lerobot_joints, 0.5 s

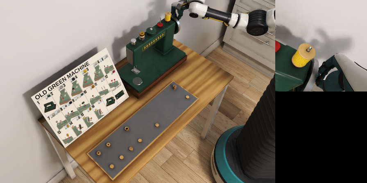R joints 38 21 64 -12 -76 46, 582 -496 230, 1 -3 -100, 57 -82 3, 2, tips 15 38 124, 24 54 126, 6 56 125, -10 43 56, -22 42 51. Torso joints 427. Base. Camera 817 764 1222, -1 -61 -80, -100 1 0
{"j1.pos": 38.4, "j2.pos": 20.8, "j3.pos": 63.7, "j4.pos": -11.8, "j5.pos": -76.0, "j6.pos": 46.1, "grip.pos": 2, "thumb_x.pos": 14.7, "thumb_y.pos": 38.0, "thumb_z.pos": 124.5, "index_x.pos": 24.0, "index_y.pos": 53.9, "index_z.pos": 125.7, "middle_x.pos": 6.2, "middle_y.pos": 56.1, "middle_z.pos": 125.3, "ring_x.pos": -10.5, "ring_y.pos": 43.1, "ring_z.pos": 55.8, "little_x.pos": -22.1, "little_y.pos": 42.0, "little_z.pos": 51.0, "t1.pos": 426.6, "forward.pos": 0.0, "left.pos": 0.0, "turn_left.pos": 0.0}

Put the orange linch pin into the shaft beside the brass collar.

{"j1.pos": 38.1, "j2.pos": 20.7, "j3.pos": 63.2, "j4.pos": -11.9, "j5.pos": -75.3, "j6.pos": 46.4, "grip.pos": 0, "thumb_x.pos": 16.7, "thumb_y.pos": 49.2, "thumb_z.pos": 121.0, "index_x.pos": 22.1, "index_y.pos": 47.0, "index_z.pos": 123.0, "middle_x.pos": 5.9, "middle_y.pos": 50.8, "middle_z.pos": 122.9, "ring_x.pos": -10.2, "ring_y.pos": 42.7, "ring_z.pos": 56.0, "little_x.pos": -21.6, "little_y.pos": 41.8, "little_z.pos": 51.2, "t1.pos": 426.6, "forward.pos": 0.0, "left.pos": 0.0, "turn_left.pos": 0.0}
